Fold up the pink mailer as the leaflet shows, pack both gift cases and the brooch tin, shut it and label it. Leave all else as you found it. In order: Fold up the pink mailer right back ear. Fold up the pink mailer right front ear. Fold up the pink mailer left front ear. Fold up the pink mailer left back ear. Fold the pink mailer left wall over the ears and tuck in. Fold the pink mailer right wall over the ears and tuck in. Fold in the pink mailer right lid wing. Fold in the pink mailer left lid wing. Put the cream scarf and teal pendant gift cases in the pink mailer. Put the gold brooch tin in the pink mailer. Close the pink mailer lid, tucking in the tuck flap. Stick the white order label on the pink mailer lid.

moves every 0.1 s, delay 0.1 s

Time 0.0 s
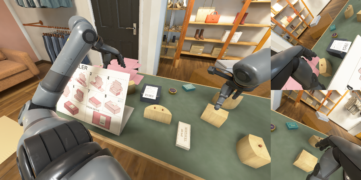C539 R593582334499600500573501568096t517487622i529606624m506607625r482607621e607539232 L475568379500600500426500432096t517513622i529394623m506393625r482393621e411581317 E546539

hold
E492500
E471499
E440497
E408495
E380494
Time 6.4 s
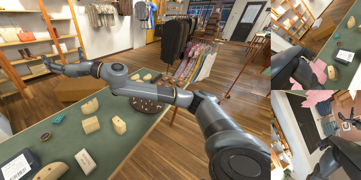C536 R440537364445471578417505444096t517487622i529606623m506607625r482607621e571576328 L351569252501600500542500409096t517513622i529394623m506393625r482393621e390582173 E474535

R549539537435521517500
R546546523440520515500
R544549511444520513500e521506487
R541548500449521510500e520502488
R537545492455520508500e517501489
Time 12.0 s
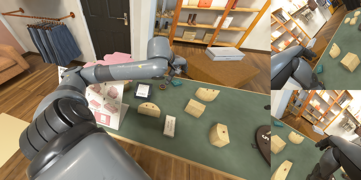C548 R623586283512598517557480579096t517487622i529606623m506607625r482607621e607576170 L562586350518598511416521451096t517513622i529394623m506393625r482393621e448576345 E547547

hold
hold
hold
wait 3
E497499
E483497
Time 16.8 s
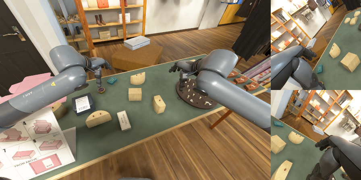C546 R553587354497598520486480597096t517487622i529606623m506607625r482607621e620577262 L463587360506598520474521406096t517513622i529394623m506393625r482393621e384576277 E503546

R500486500e500486499 L500486500e500485500
R500480499e500480499 L500480499e500479500
R500480499e500479499 L500480499e500479500
R500483500e500483499 L500483499e500483500
R500492500e500491500 L500492500
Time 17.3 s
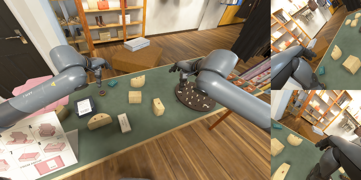C546 R553587354497598520486479597096t517487622i529606623m506607625r482607621e620577262 L463587360506598520474521406096t517513622i529394623m506393625r482393621e384576277 E503546

hold
hold
hold
hold
hold
B500500497
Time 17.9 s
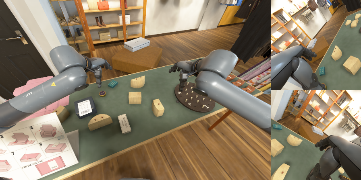C546 R553587354497598520486480597096t517487622i529606623m506607625r482607621e620577262 L463587360506598520474521406096t517513622i529394623m506393625r482393621e384577276 E503546

B500500490
B500500479
B500500469
R502500500 L502499500 B500500461
B500500455
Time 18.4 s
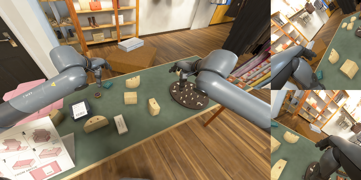C546 R553587354497598520486480597096t517487622i529606623m506607625r482607621e620577262 L463587360506598520474521406096t517513622i529394623m506393625r482393621e384576276 E503546

R501500499 L501500500 B500500448
R501499499 B500500441
B500500435
B500500430
L502499500 B500500426
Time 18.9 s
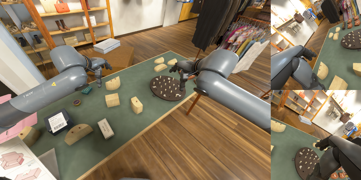C546 R553587354497598520486480597096t517487622i529606623m506607625r482607621e620577261 L463587360506598520474521406096t517513622i529394623m506393625r482393621e384577277 E503546

B500500422
R501500499 B500500420
L500500499 B500500418
B500500417
B500500418
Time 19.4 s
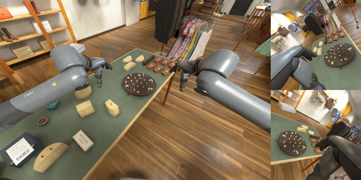C546 R554587354497598520486480597096t517487622i529606623m506607625r482607621e621576261 L464587360506598520474521406096t517513622i529394623m506393625r482393621e385577277 E503546

B500500420
B500500422
B500500426
R499500500 B500500430
B500500435
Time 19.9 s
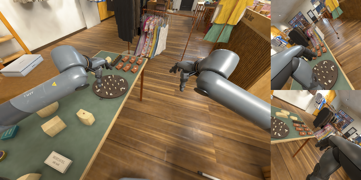C546 R553587354497598520486480597096t517487622i529606623m506607625r482607621e620577261 L464587360506598520474521406096t517513622i529394623m506393625r482393621e385577277 E503546

B500500442
B500500449
B500500456
L498500499 B500500464
R498500500 B500500472
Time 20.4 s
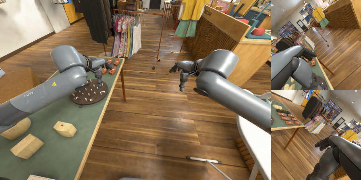C546 R553587354497598520486479597096t517487622i529606623m506607625r482607621e620577261 L463587360505598520474521406096t517513622i529394623m506393625r482393621e384577277 E503546

B500500481
B500500490
R499499500 L498500500 B501500497
B503500501
B507500501
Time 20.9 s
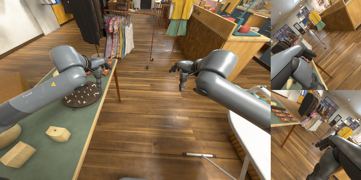C546 R553587354497598520486479597096t517487622i529606623m506607625r482607621e620577261 L463587360506598520474521406096t517513622i529394623m506393625r482393621e384577276 E503546

B512500501
B517500500
B521500500
R500501502 B525500500
B528500500
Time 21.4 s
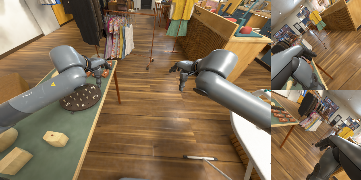C546 R553587354497598520486479597096t517487622i529606623m506607625r482607621e620577262 L463587360506598520474521406096t517513622i529394623m506393625r482393621e384577276 E503546

B532500500
B537500500
B541500500
B543500500
B547500500
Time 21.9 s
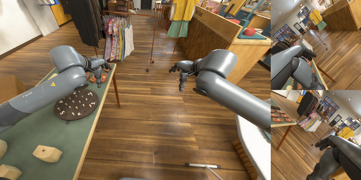C546 R553587354497598520486479597096t517487622i529606623m506607625r482607621e620577262 L463587360506598520474521406096t517513622i529394623m506393625r482393621e384576276 E503546

B550500500
B553500500
B556500500
B560500500
B561500500
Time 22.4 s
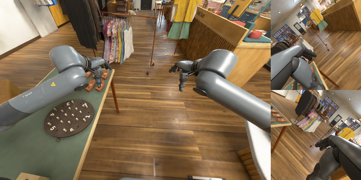C546 R553587354497598520486479597096t517487622i529606623m506607625r482607621e620577262 L463587360506598520474521406096t517513622i529394623m506393625r482393621e384576277 E503546

B564500501
B566500501
B568500500
B568500500
B570500500
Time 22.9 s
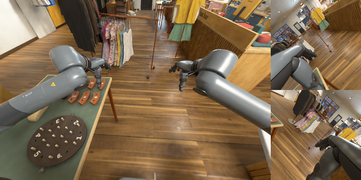C546 R553587354497598520486480597096t517487622i529606623m506607625r482607621e620577262 L463587360506598520474521406096t517513622i529394623m506393625r482393621e384576276 E503546

B572500500
B574500500
B574500500
B574500500
B574500500
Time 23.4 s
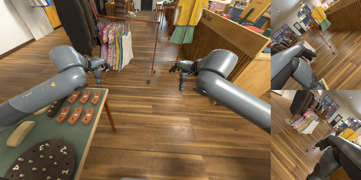C546 R553587354497598520486480597096t517487622i529606623m506607625r482607621e620577261 L463587359506598520474521406096t517513622i529394623m506393625r482393621e384576276 E503546

B574500501
B575500501
B574500500
B572500500
B571500500
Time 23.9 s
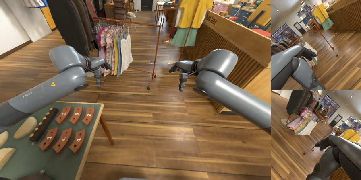C546 R553587354497598520486480597096t517487622i529606623m506607625r482607621e620577261 L463587359506598520474521406096t517513622i529394623m506393625r482393621e384576276 E503546

B571500500
B569500500
B568500500
B566500500
B563500500
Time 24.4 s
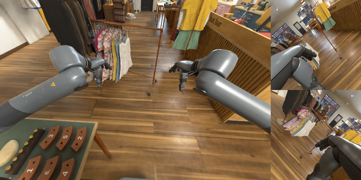C546 R553587354497598520486480597096t517487622i529606623m506607625r482607621e620577261 L463587359506598520474521406096t517513622i529394623m506393625r482393621e384576276 E503546

B560500501
B559500501
B555500500
B552500500
B550500500
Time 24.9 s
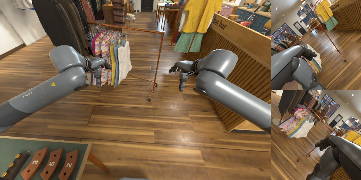C546 R553587354497598520486480597096t517487622i529606623m506607625r482607621e620577261 L463587359506598520474521406096t517513622i529394623m506393625r482393621e384576276 E503546

B546500500
B542500500
B539500500
B535500500
B531500500
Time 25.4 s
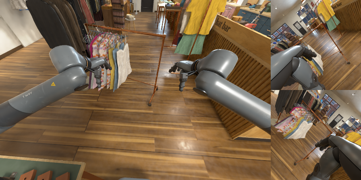C546 R553587354497598520486480597096t517487622i529606623m506607625r482607621e620577261 L463587359506598520474521406096t517513622i529394623m506393625r482393621e384576276 E503546

B527500500
B523500500
B519500500
B515500500
B511500500
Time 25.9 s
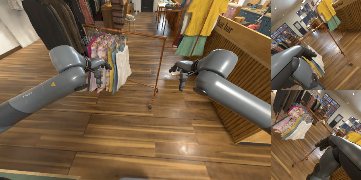C546 R553587354497598520486480597096t517487622i529606623m506607625r482607621e620577261 L463587359506598520474521406096t517513622i529394623m506393625r482393621e384576276 E503546

B506500500
B503500501
B503500503
B507500508
B513500515
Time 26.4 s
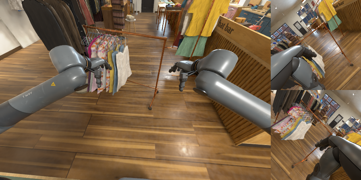C546 R553587354497598521486479597096t517487622i529606623m506607625r482607621e620577263 L463587360506598521474521406096t517513622i529394623m506393625r482393621e384577277 E503546

B519501521
B525501527
B529501530
R499500501 B533501534
R499500500 B538502540
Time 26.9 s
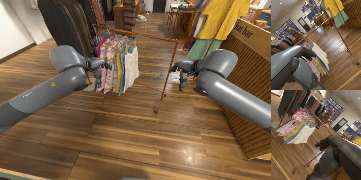C546 R553587354497598520486479597096t517487622i529606623m506607625r482607621e620577262 L463587360506598520474521406096t517513622i529394623m506393625r482393621e384577276 E503546

L499500500 B543502545
B547502548
B551503552
R499500501 B555503558
B558503560
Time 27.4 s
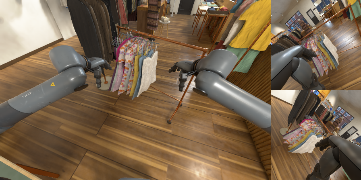C546 R552587354497598520486479597096t517487622i529606623m506607625r482607621e620577262 L463587359505598520474521406096t517513622i529394623m506393625r482393621e384576276 E503546

B561504563
B564504568
B567505569
R498500501 B569505570
L498501501 B570505573
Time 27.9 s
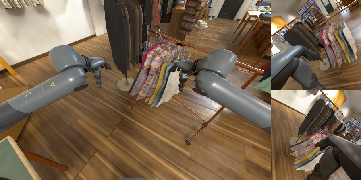C546 R552587354497598520486479597096t517487622i529606623m506607625r482607621e619577262 L463587359505598520474521406096t517513622i529394623m506393625r482393621e384576276 E503546

L498500500 B571505573
B571505574
B573506576
B573506576
B572506574
